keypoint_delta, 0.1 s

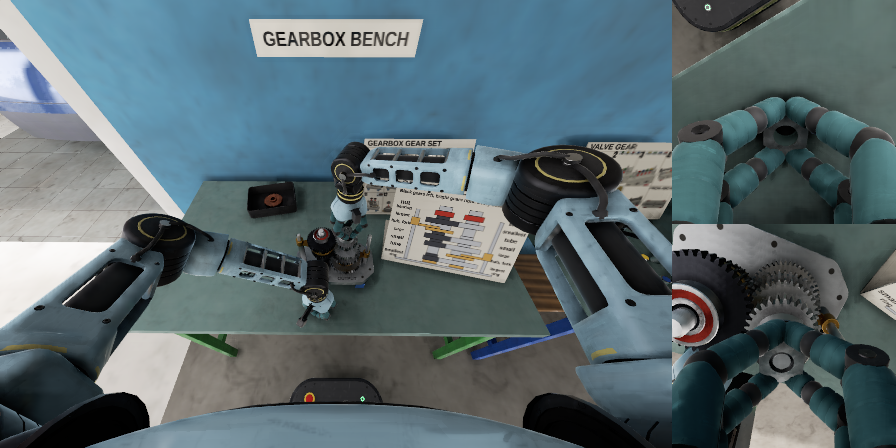R 32 498 371, 0 100 0, 94 0 34, 0, tips 20 -4 130, 19 5 130, -19 8 131, -19 -11 129. L -50 715 227, 0 100 0, -88 0 48, 0, tips 19 8 129, 19 -6 130, -19 -7 130, -19 8 131. Base. Head 0 52. Camera 730, 0 78 62, 100 0 0

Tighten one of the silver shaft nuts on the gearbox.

R499499499496499515505499486t498513493i500479489m500479488r500518492 L500500500500501499500501499t498491496i503515492m503520488r503479488 B500500500
